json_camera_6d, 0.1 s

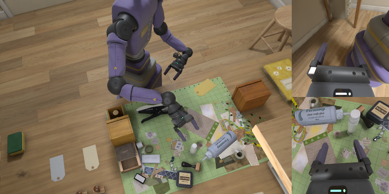R 188 153 1022, 55 81 20, -76 58 -29, 68. L 146 -129 1443, -60 79 -8, -67 -45 59, 68. Camera 1771, -7 -52 -85
{"right": {"position": [0.188, 0.153, 1.022], "rotation": [0.353, -0.009, -0.936, -0.761, 0.580, -0.292], "gripper": 0.068}, "left": {"position": [0.146, -0.129, 1.443], "rotation": [-0.433, -0.412, -0.802, -0.671, -0.446, 0.592], "gripper": 0.068}}

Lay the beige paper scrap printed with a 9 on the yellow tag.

{"right": {"position": [0.189, 0.160, 1.032], "rotation": [0.352, -0.009, -0.936, -0.760, 0.581, -0.291], "gripper": 0.068}, "left": {"position": [0.148, -0.122, 1.453], "rotation": [-0.434, -0.413, -0.801, -0.672, -0.445, 0.593], "gripper": 0.068}}
